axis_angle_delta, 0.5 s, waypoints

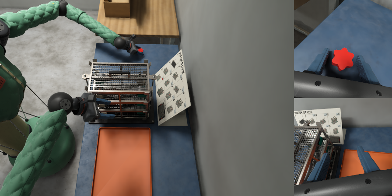R 700 -258 437, 76 20 -61, 25 -97 0, 60. L 895 493 22, 76 21 -62, 27 -96 0, 60. Base. Camera 784 -694 1221, 9 53 -85, 100 -8 5

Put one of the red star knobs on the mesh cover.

right rotation: 0.99 -0.14 -0.05 0.1
left position: -0.1 0.0 0.0; rotation: -0.37 -0.93 0.04 0.3; gripper: 3.1
base: 0.0 0.0 0.0
